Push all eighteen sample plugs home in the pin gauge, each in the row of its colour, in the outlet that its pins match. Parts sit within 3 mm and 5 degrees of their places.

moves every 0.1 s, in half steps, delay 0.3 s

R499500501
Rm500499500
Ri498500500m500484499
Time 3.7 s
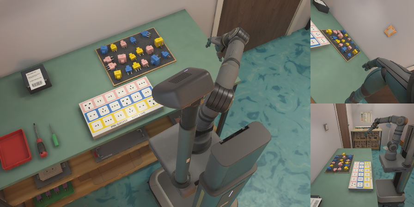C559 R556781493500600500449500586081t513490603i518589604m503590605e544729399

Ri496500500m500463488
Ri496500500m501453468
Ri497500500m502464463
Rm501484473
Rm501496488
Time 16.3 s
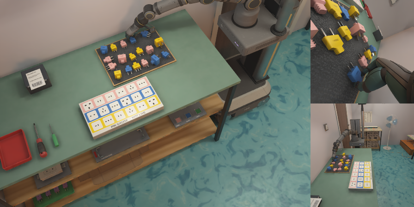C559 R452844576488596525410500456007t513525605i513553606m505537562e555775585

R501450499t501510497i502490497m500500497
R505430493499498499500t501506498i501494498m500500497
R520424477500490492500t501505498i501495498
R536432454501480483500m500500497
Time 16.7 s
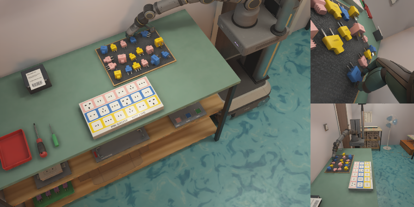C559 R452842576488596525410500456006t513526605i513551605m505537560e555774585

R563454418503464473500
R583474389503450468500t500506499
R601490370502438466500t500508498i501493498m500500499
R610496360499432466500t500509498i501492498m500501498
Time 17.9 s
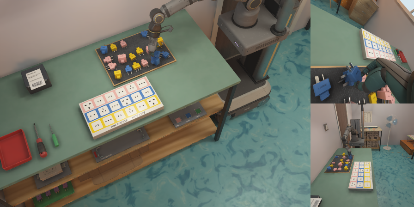C559 R488829531502598522469521407006t513526604i513551605m506538553e562763578

R617500361474432519500t501511497i502488496
R614500367473438524500
R601510385475448526500t501508498i501491497
R582520406479458522500t501507498i500493498
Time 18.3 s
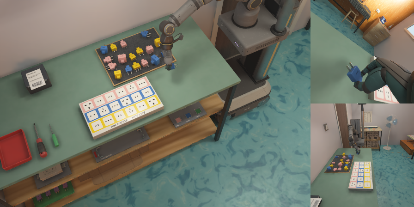C559 R508830505490599509513510401006t513526604i513552605m506538553e566759573

R554528440485474516500t501506498i500494498
R529528466491486508500t501505499i501495499m500500501
hold
R503508497m500500502
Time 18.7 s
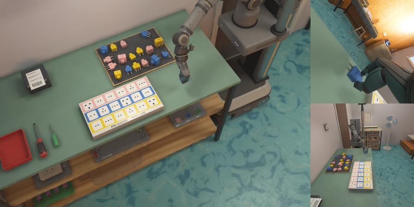C559 R522831487478597493538502407007t513525604i513551605m506538553e568759570

Ri500494498
hold
hold
hold
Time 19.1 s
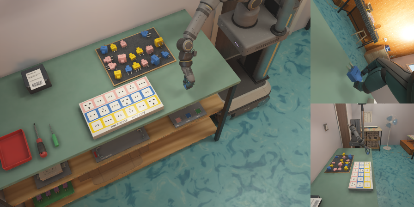C559 R526834483475596488543500410007t513525604i514552606m506538554e567760569

hold
hold
R497498503
Re504498496
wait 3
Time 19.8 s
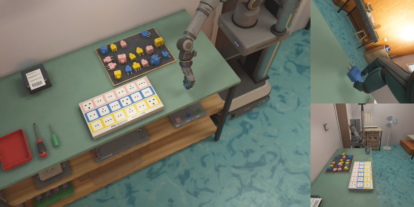C559 R526835483475596488543500410007t513525605i513552605m506538555e567760569

hold
R501510501
R501522501
R501538501
R499546501
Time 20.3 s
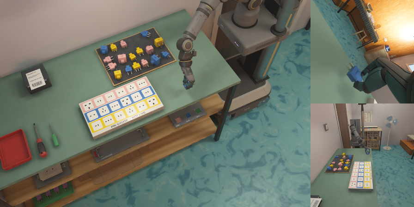C559 R526834483475596488543500410007t513525605i513552605m506538555e568760569

R499546501
R499542501
R500534500t499506499
R501526501
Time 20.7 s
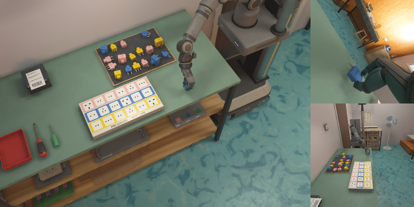C559 R526839483475596488543500410007t513525605i513552605m506538555e567762569

hold
R500506503
hold
hold
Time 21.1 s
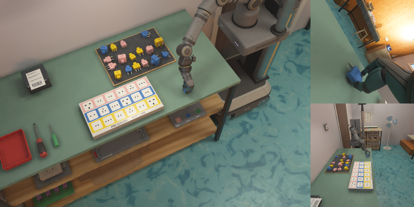C559 R526846483475596488543500410007t513525605i513552605m506538555e565765568

hold
Rt501504499i501496499
R500496500t500501500i500499500
Rt500499500i500501500
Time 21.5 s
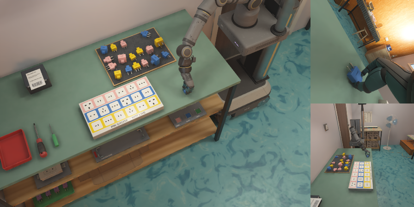C559 R526847483475596488543500410007t512525605i513552605m506538555e565766568

R500494500t500499500i500501500
Rt500498500i500502500
R499494501t500497500i500502500
R500488503t500495500i500506500m500500501
R500478503t501491500i500510500m500500502
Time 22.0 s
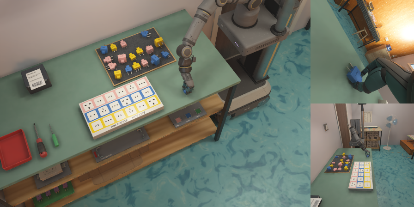C559 R526846483475596488543500410010t512523605i513553606m506538555e565766568

R500454503t501487500i500515500m500499505
R497432506t501489500i500512500m500499505
R488422522503500497500t500493499m500499504
R474426548506504495500m500500503
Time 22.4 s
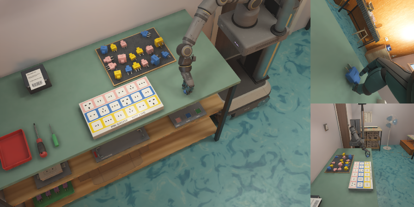C559 R526844483475596488543500410020t513517605i513561606m506538557e565765568

R452448587510506491500
R432468621512510486500t500499500
R418486647513514485500
R411492661511516488500
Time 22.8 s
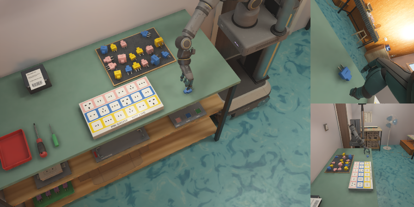C559 R523832489477597491542501409033t513508604i513571606m506537562e568758572

R411498667509520492500
R412498668506522497500
R414500667504528504500
R413498666501532510500
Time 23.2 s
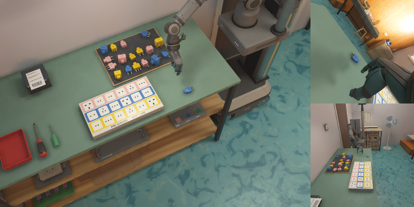C559 R510830514483599498535504406034t513507604i513571606m506537562e565756582

R414500667499536517500
R414500667497542524500e512480567
R414502667497548530500e519478566
R415502666496554534500e521480565
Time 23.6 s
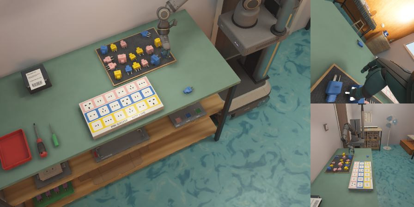C559 R495830540479598502518506402034t513507604i513571606m506537562e564754594

R419504660495558537500
R426504648497558538500
R442504618498548531500
R461504582500536524500
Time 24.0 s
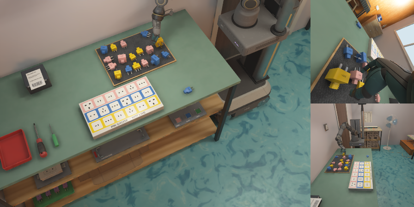C559 R481830567464593507490504401034t513507604i513571606m506537562e567751605

R478504544501522513500
hold
hold
hold
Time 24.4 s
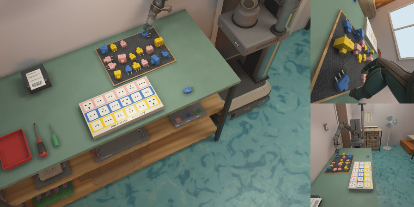C559 R473831583454587516468500405034t513507604i513571606m506537562e569751611

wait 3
R499500499
hold
R499500499
hold
hold
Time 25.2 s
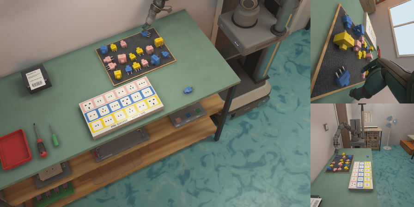C559 R473831584453587518465500406034t513507604i513571606m506537562e569751612

R501510499500498500500
R503524500
R503540500500496500500
R501548501
R501548501
R501544501500498500500
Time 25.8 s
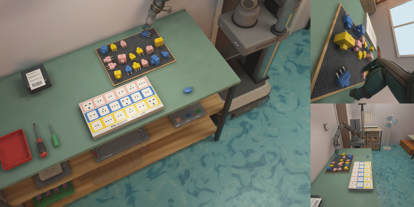C559 R473832584453587517466500406034t513507604i513571606m506537562e568752612

R500536500
R500528500
hold
R500508500
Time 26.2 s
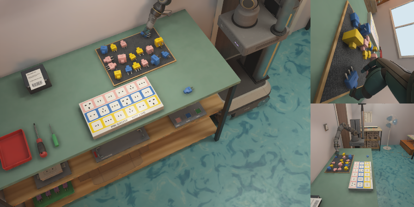C559 R473840584453587517467500406034t513507604i513571606m506537562e566756615

hold
hold
hold
R501500501t500503500i500499500
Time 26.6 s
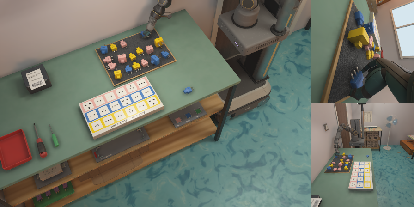C559 R473843584453587516467500405034t513507604i513571606m506537562e565758616

R501502501t500505500i500496500
Rt500505500
Rt500505500i500496500
Rt500504500i500495500
Rt500504500i500495500
Rt500504500i500494500
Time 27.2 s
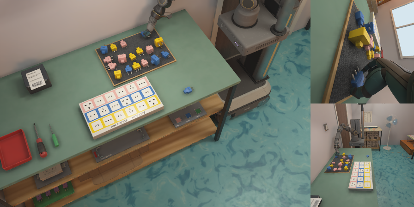C559 R473844584453587516467500405027t513512604i513567606m506537562e565758617

R500496500t500502500i500497500
R500488500t500507499i500493499m500500498
R499474499t500512498i501489497m500500497
R500450497i501488497
R505430493500498500500t501514497i502486497m500500497
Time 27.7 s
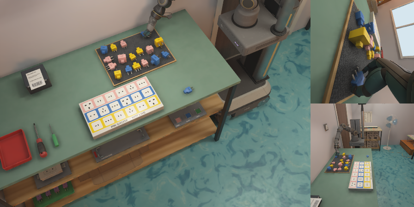C559 R473844584453587516467500405024t513514605i513564606m506537562e565758617

R521426478499490499500m500500497
R542434457496480496500
R572454424495464491500t501513498m500500497
R596474400495452488500
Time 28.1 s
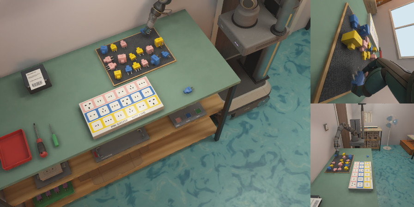C559 R474834583453587516469500405022t513515604i513562605m506537558e568753614

R613488381495444488500e523472484
R621496374495440488500t501514498m500500498
R624498369496438490500
R624498369495438491500
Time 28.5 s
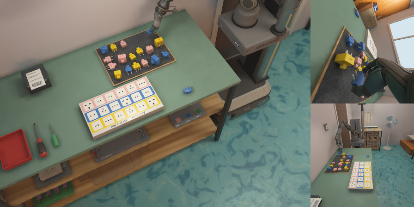C559 R485829571454589505486499401022t513515604i513562605m506537555e572748613

R625498367497438494500m500501499
R624498369496438496500
R625500367497438500500
R624500369497440500500
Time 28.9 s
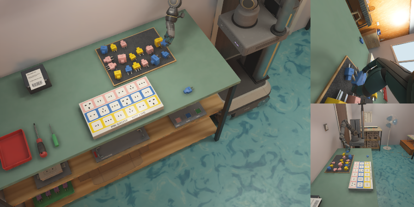C559 R504828550460591489520496402022t513515605i513562605m506537554e575744610

R624500369498442504500
R624500369497444506500
R624502369495446510500
R619504373495448513500
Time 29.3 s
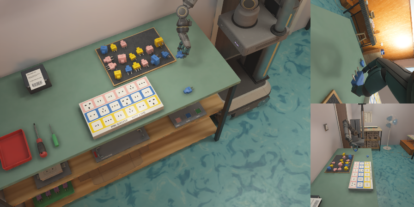C559 R525828528466591475551495414023t513515605i513562605m506538553e575744605

R606512388495456513500e486514437
R588520407497464511500
R558528439497476508500
R534528466
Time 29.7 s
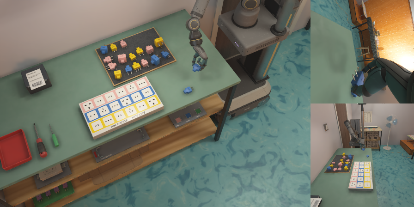C559 R544829507470588464574498433023t513515605i513562605m506538553e572745597

hold
R503508497
R500502500
hold
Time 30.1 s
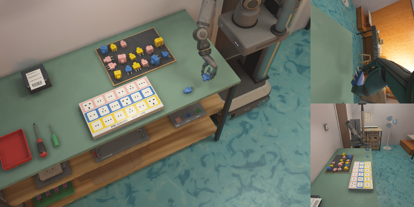C559 R554833496472587459583500444023t513515605i513562605m506538553e570748589

hold
hold
hold
R498498504t502514498
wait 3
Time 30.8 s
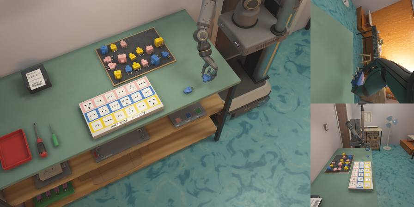C559 R554834496472586459583500444023t513515605i513562605m506538553e569749589

hold
R500512500
R500524500
R499540501
R499548501
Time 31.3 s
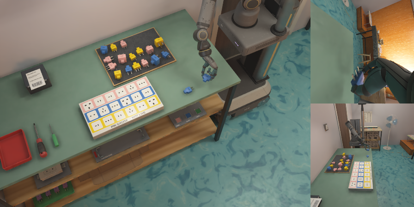C559 R554834497472586459583500444023t514515605i513562605m506538553e569749589

R499548501
R499544501
R499536501
R500528500
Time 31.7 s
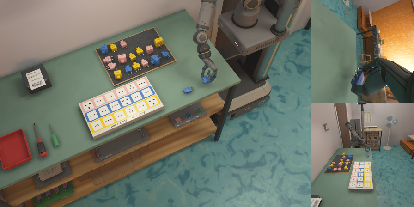C559 R554840496472586459583500444023t514515605i513562605m506538553e566753588

R500516500
hold
hold
hold
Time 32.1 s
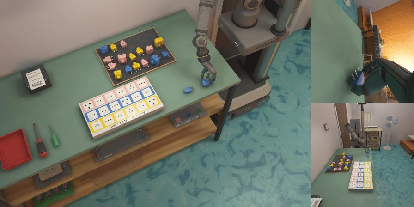C559 R554845497472586459583500444023t514515605i513562605m506538553e564756588

Rt500507499i500494499
R499498501t501500500i500499500
R499496501t500499500i500501500
Rt500498500i500501500
R500494500t500498500i500502500
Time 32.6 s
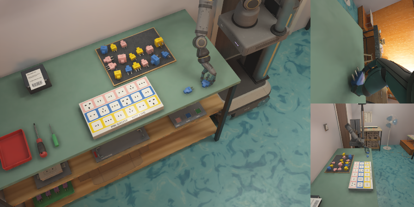C559 R554846496472586459583500444023t513515605i513563605m506538553e563756588

R500494500t500497500i500503500
R501488501t500494500i500507500m500499503
R500480503i500506500m500499506
R499456501t499497500m500499506
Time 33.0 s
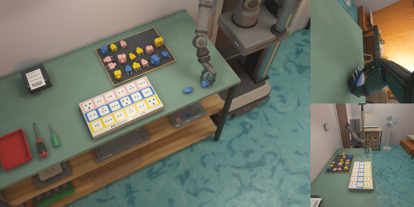C559 R554846496472586459583500444027t514512605i513565605m506538553e564756588

R494434503500502497500m500500505
R480422508501512489500m500500504
R457426518501524477500
R423444532500544462500
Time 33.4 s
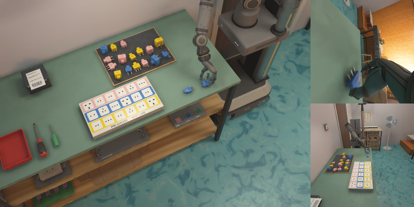C559 R554840496472586459583500444034t513507605i513571605m506537559e566753588

R394464544502560449500
R371480557503574438500
R361488567503580432500
R358494575502582431500
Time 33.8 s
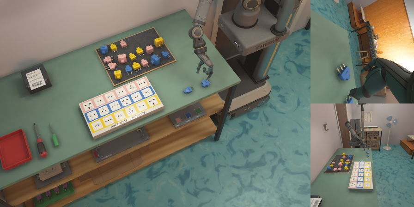C559 R545830501479591464569488429034t513507605i513571605m506537562e568750592

R359496582502582431500
R361500591500582432500
R364502597500584432500
R368504601499584433500
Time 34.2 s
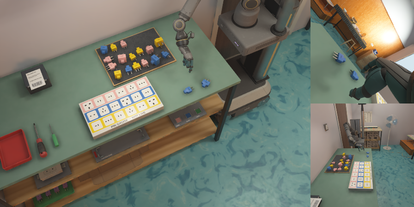C559 R526829510498595470530472409034t513507605i513571605m506537562e565753595

R372504606498584432500
R376506610495584432500
R381508613493584433500
R391510612490580436500
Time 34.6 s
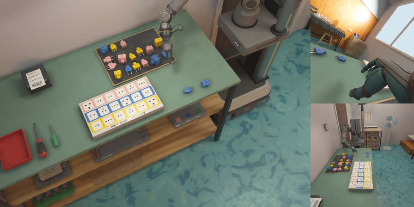C559 R505829525520592466475472407034t513507605i513571605m506537562e561758599

R404512606490574441500
R428510587492560453500
R450508561495542467500
R474506534498524483500
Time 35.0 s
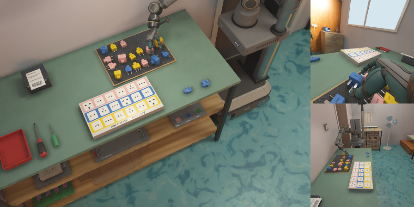C559 R485830545535578448425490434034t513507605i513571605m506537562e557767603

hold
hold
hold
R500498500
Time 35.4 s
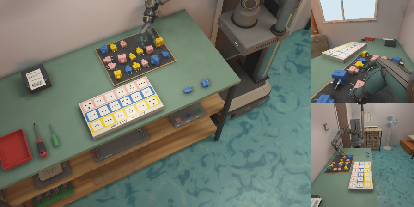C559 R478831553535572440413500450034t513507605i513571605m506537562e556770605

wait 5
R495506507t500504500i500494500
R492514515t500509500i500489500
R488524522t500510500i500489500
R486530523t500509500i500495500
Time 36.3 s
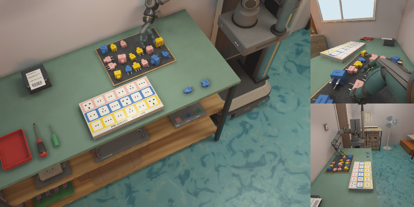C559 R478831553535572440413500450034t513507605i513571605m506537562e556770605

R489534518t500503500i500498500
R494534511t500501499i500497499
R498530504t500505499i500493499m500500499
R499528501t500501500i499500500m499500500
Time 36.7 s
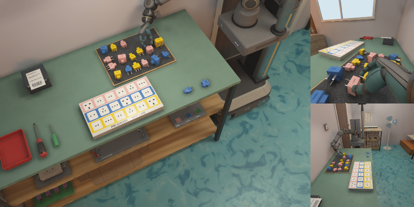C559 R476835556535572440413500450019t513517605i513561605m506537562e555774605

R500522500499498501500i500502500
R500516500t500499500m500500501
R500508500i500501500
hold
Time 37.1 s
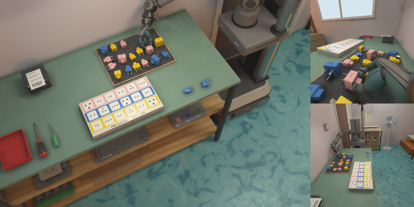C559 R476840557535572440413500450015t513520604i513557605m505537562e553778606

hold
hold
R500502500t500503500i500498500
R501504501t500505500i500496500
